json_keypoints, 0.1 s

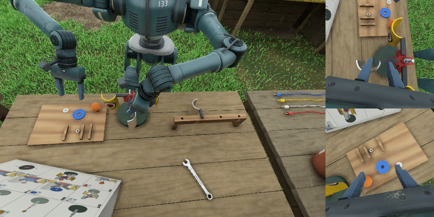R 477 -264 933, 47 -4 -88, -9 -100 -1, 74. L 517 -6 960, -4 -47 -88, -100 9 0, 36. Base. Camera 833 96 1462, -55 3 -84, -9 99 10
{"right": {"points": [420.7, -259.5, 1039.3, 481.4, -217.4, 933.7, 472.8, -310.7, 933.2]}, "left": {"points": [521.8, 50.6, 1065.6, 488.8, -2.9, 959.7, 544.3, -8.2, 959.7]}, "base": [0.0, 0.0, 0.000]}

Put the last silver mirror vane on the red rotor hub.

{"left": {"points": [521.8, 50.5, 1069.6, 488.8, -2.9, 963.6, 544.3, -8.2, 963.6]}}
